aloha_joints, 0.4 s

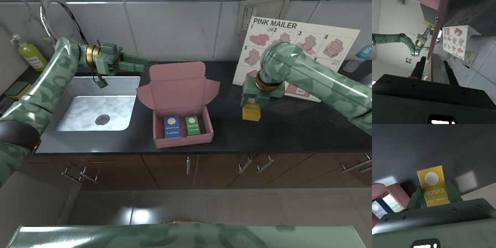R joints 66 44 -64 103 98 -116 102, 511 -241 989, 21 -6 -97, -21 -98 1, 53. L joints 58 29 -33 62 152 -98 142, 573 142 1111, -1 -99 -17, 99 2 -14, 40. Torso joints 379. Base. Head 0 54. Camera 125 0 1406, 58 0 -81, 0 -100 0
[1.010, 0.515, -0.573, 1.084, 2.659, -1.718, 2.475, 0.36, 1.157, 0.767, -1.112, 1.800, 1.709, -2.025, 1.779, 0.48, 0.379, 0.000, 0.000, 0.000, 0.000, 0.948]

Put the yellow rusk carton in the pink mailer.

[1.009, 0.515, -0.572, 1.084, 2.660, -1.718, 2.474, 0.36, 1.224, 0.508, -1.225, 1.767, 1.709, -2.074, 1.909, 0.39, 0.379, 0.000, 0.000, 0.000, -0.001, 0.948]
